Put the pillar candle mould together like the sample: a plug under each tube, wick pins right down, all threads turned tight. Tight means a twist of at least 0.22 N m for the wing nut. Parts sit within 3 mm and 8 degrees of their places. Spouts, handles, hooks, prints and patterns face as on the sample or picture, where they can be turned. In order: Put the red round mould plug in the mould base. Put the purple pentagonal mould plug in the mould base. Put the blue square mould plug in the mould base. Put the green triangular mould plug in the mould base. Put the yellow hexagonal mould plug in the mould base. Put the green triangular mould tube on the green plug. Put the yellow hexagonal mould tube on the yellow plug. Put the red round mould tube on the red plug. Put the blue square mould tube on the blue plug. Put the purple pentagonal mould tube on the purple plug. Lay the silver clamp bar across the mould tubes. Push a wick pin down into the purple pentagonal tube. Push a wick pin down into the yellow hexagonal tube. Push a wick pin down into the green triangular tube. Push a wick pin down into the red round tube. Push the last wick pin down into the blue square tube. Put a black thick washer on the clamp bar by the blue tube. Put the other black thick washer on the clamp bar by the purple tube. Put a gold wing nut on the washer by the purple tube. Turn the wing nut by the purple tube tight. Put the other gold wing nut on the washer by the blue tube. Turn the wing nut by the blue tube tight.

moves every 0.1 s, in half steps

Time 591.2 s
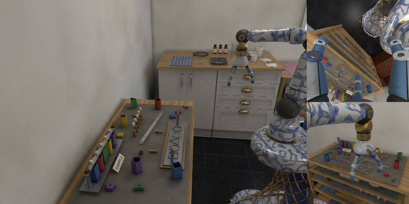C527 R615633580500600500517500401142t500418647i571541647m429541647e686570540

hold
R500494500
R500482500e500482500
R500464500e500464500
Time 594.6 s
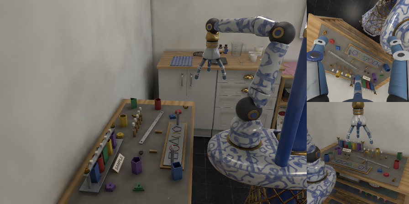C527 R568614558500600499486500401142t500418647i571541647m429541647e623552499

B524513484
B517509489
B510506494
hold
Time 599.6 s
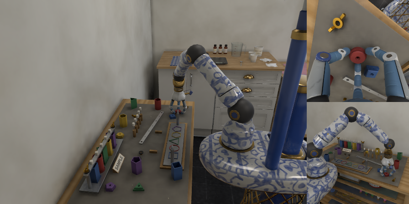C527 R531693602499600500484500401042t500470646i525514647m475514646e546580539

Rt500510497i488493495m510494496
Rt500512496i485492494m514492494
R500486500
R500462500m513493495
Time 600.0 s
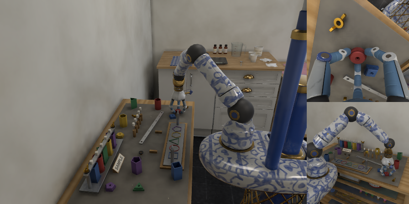C527 R531691602499600500484500401038t500472646i523513646m476513646e547580539

R502434499i487492495
R501410497
R498396487
R496396472
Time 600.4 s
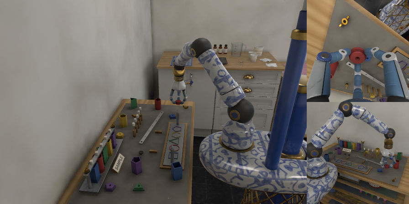C527 R531672600499600500484500401038t500472646i523513646m476513646e551571533

R492412448
R489432421
R486458402
R485482393
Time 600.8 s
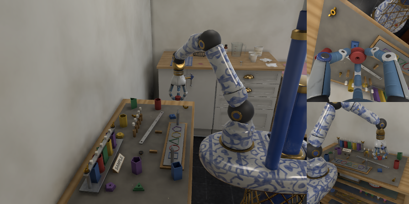C527 R529659583499600501484500401038t500472646i523513646m476513646e557560518

R483498389
R482504388
R484506388
R484506388
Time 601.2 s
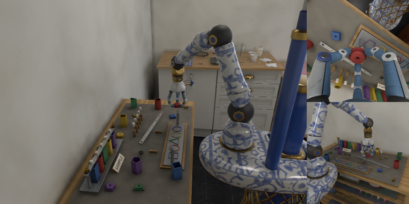C527 R526660563499600501484501401038t500472646i523513646m476513646e564553505

R483506389
R483506389
R484506388
R484504388
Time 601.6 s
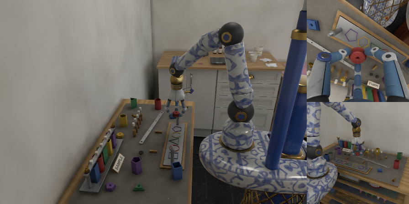C527 R522661536500600501484501401038t500472646i523513646m476513646e573550497

R484508388
R483512389
R483524394
R484544403
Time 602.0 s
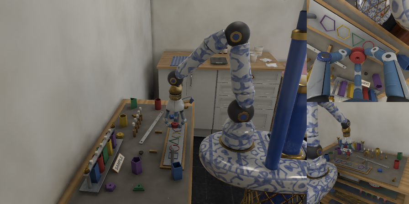C527 R519664516500600501484501401038t500472646i523513646m476513646e577548492

R487566422
R491584446
R495584470
R498566487e436520494
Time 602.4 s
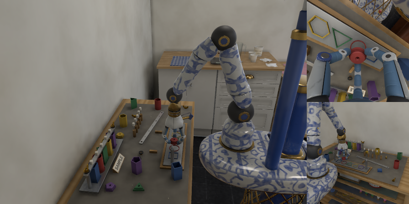C527 R517680503501600501484501401038t500472646i523513646m476513646e564551491

R501540497
R500518500
hold
hold
hold
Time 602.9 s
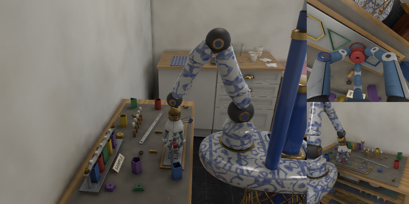C527 R517685503500600500484500401038t500472646i523513646m476513646e559553490

R503508501503500501500
R504516502
R501516502503500501500
R500512500t500508497i490494496m509495497
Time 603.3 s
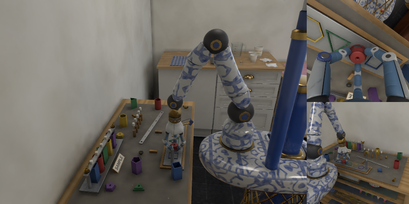C527 R518688503500600502484502401038t500472646i523513646m476513646e556554490

Rt500503499i497498499m503498499
Rt500499500i501500500m499500500
Rt500499500i501501500m499501500
Rt500498500i501501500m499501500
Rt500498500i502501500m498501500
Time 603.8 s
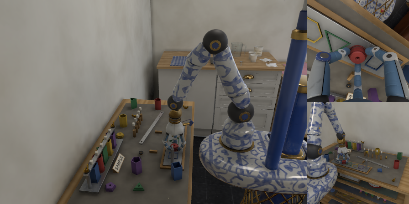C527 R518689503500600502484502401042t500471646i525514647m474514646e556555490

Rt500496500i503502500m497502500
Ri504502500
Rm498502500
Rt500499500i502501500
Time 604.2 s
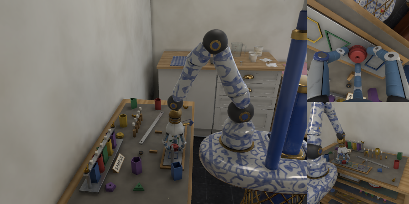C527 R518689503500600502484502401049t500467646i528516647m472516646e556554490

Rt500499500m499501500
Ri501501500
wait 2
R500474500
R497446499
R490420492500506500500
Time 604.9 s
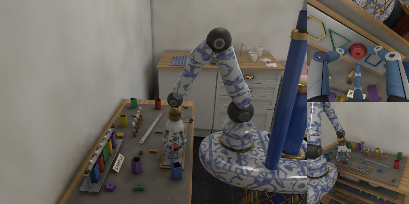C527 R518683503500600502484502401053t500466646i530517647m471517646e561552489

R476410482500514500500t500498500i502501500m498501500
R458422465500524500500
R441444450499532498500
R432472444497536499500
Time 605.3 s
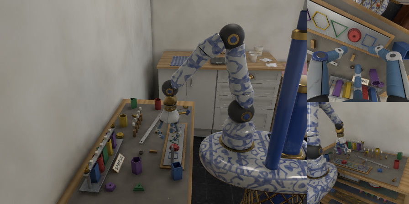C527 R510667496500600502468502405056t500464646i531518647m469518646e570550487

R430494443498538501500
R430504443498540501500
R430506443498538501500
R430506443498538501500
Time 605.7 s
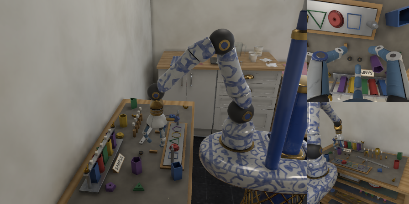C527 R497667486501600502445502416057t500464646i532518647m469518646e558554482

R431506442497538502500
R432506444498538504500
R431506445499538503500
R431506445498538501500
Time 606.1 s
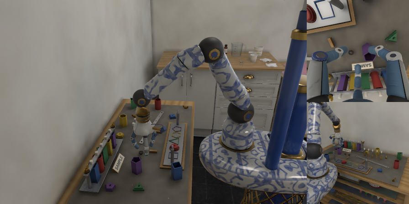C527 R480668472501600501422501438057t500464646i532518647m469518646e547560475

R431506445498538501500
R432506444498540504500e457542459
R432506444498540504500e457546456
R430506443498538501500
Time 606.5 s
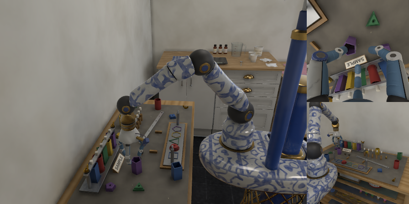C527 R466670460500600500407501463057t500464646i532518647m469518646e537569467

R431506445498538501500
R431506445499538503500
R433510446499538503500
R438530450498534501500
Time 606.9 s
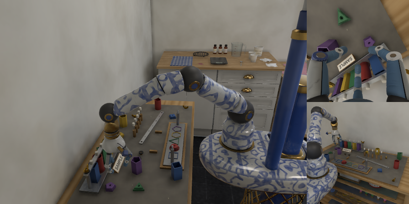C527 R451671448501600501400501490057t500464646i532518647m469518646e527583460

R447550458497528502500
R466556474497518502500
R486548490499508503500
R496526501
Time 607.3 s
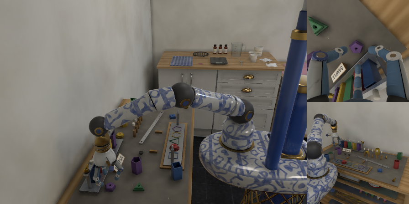C527 R443682442501600500400501504057t500464646i532518647m469518646e520596457

R499510503
hold
hold
hold
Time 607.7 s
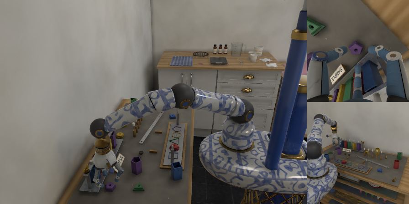C527 R443683442500600500400500504057t500464646i532518647m469518646e520596457

hold
R506504501500494500500
R509514503499488498500
R508530502499490498500
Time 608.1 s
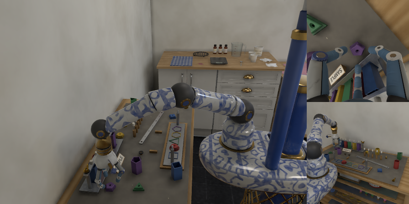C527 R444685443500600499400500499057t500464646i532518647m469518646e520595457

R504544502
R500542500500498500500
R500530500
hold
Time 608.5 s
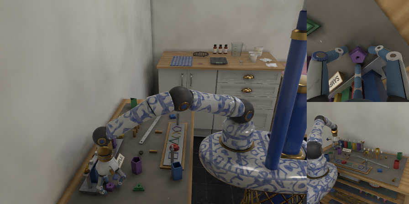C527 R445693442501600499400501498057t500464646i532518647m469518646e518599457

R500504500
hold
Rt500505500i496497500m504497500
hold
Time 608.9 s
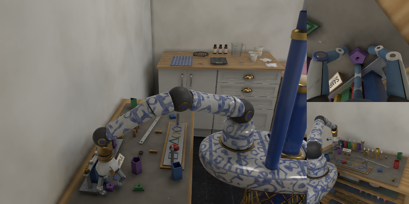C527 R445693442501600499400501498052t500466646i530517647m470517646e518599457

Rt500505500i495497500
Rt500505500i495498500m504498500
Rt500505500i495498500m504498500
Rt500505500i495497500m504498500
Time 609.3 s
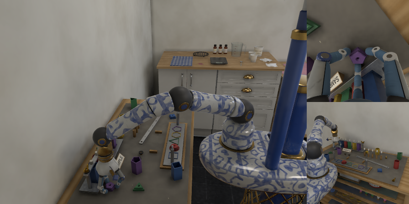C527 R445693442501600499400501498041t500472646i525515647m475515646e518599457

Rt500505500i496497500m504498500
Rt500502499i497498499m503498499
Rt500506498i492495497m508495497
Rt500510496i487492494m513492494
R501486502i486492493m514492494
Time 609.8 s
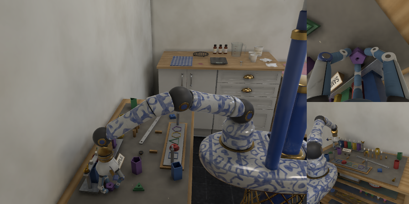C527 R445693442501600499400501498037t500474646i523513646m476514646e518599457

R501460502t500510496i487493494
R508434509
R518414520i488494495
R531412540502498499500
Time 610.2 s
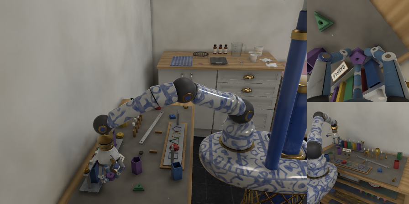C527 R447678445500600499400500498037t500474646i522512646m476514646e522591458

R548428562502496499500
R560454580500494500500
R567480588500494500500e549432530
R569496591501494497500
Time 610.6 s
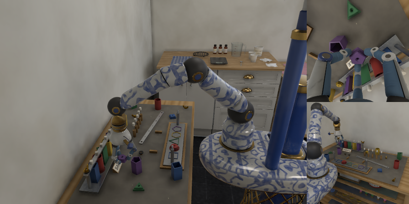C527 R460670462499600499400499494037t500474646i522512646m476514646e532574465

R570502588501494497500
R569504591502494499500i487495495
R570504593502494499500
R569504591502494499500
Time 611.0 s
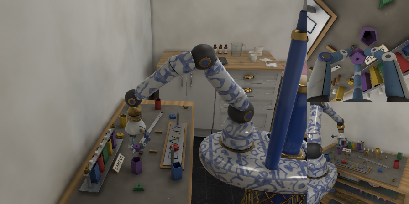C527 R474671481500600499401499489037t500474646i522513646m476514646e541564474

R571504590501494497500
R571504590501494497500
R569504591502494499500
R569504591502494499500
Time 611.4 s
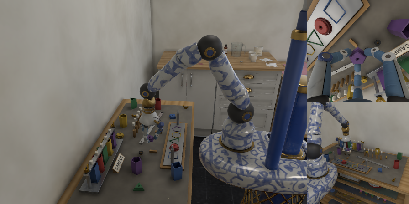C527 R489672501500600499401500485037t500474646i522513646m476514646e549558483

R569504591
R568504589501496497500
R568504589501494497500
R569504591502494499500
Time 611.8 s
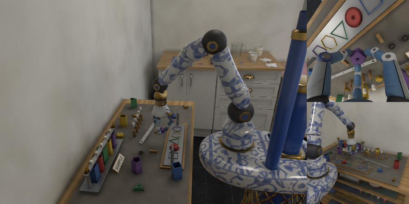C527 R503673520500600499402500481037t500474646i522513646m476514646e555555491

R569504591502494499500
R568502589502494499500
R569504591502494499500
R565516584502494499500e497504528
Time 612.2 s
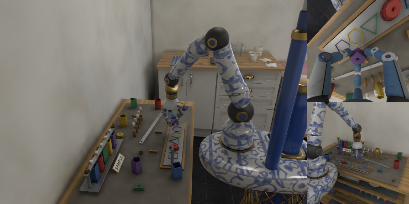C527 R516674537500600499403500477037t500474646i522513646m476514646e559554498

R557538573
R538552551502498499500
R520552527502498499500
R508538509
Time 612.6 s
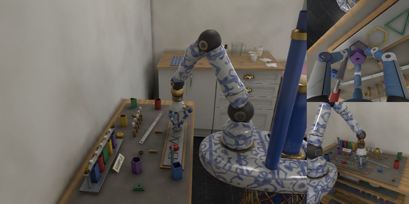C527 R525683548500600499403500475037t500474646i522513646m476513646e554557505

R503518501
hold
hold
hold
R499508496
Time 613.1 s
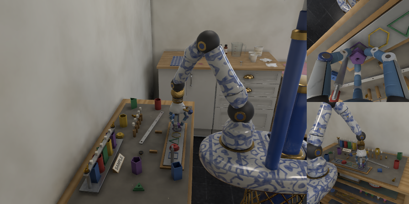C527 R525685548501600500403500475037t500474646i522513646m476513646e552558506

R499514491499498498500
R500516493
R501512497t500507497i491496497m511494496
R500506500t500502499i497499499m504498499
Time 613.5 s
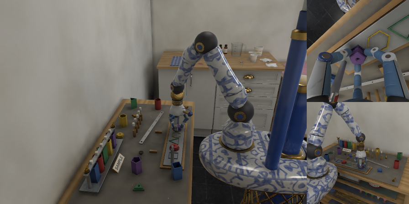C527 R525688547501600499404501474037t500474646i522513646m476514646e550560507

Rt500499500i501500500m499500500
Rt500499500i501501500m499501500
Rt500498500i501501500m499501500
Rt500498500i502501500m498501500
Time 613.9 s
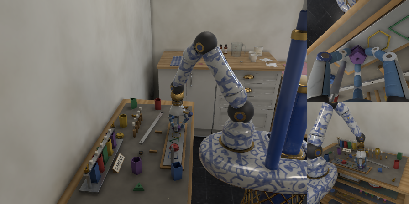C527 R525689547501600499404501474042t500472646i524514647m474515647e550560507

Rt500494500i505503500m496502500
hold
Ri504502500m498502500
Rt500498500
hold
